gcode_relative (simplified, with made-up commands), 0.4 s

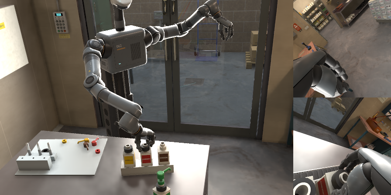R 632 -259 1025, -1 0 -100, -17 99 0, 49, tips 17 14 124, 26 79 125, 6 80 125, -13 40 67. L 426 537 1380, 0 0 -100, -90 -44 0, 5, tips 17 -36 124, 24 -57 125, 6 -57 125, -13 -40 67. Base. Camera 1709 -929 1906, -75 49 -43, 57 82 -7

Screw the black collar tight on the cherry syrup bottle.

T1 G91 G1 X0.7 Y1.8 Z0.5 A0.0 B0.0 C-0.5 S39.3
T1 M100 (thumb) 0.0 5.6 0.0
T1 M100 (index) 0.4 -4.5 0.0
T1 M100 (middle) 0.0 -5.2 -0.2
T2 G91 G1 X0.0 Y0.0 Z0.0 A0.0 B0.0 C0.0 S4.9
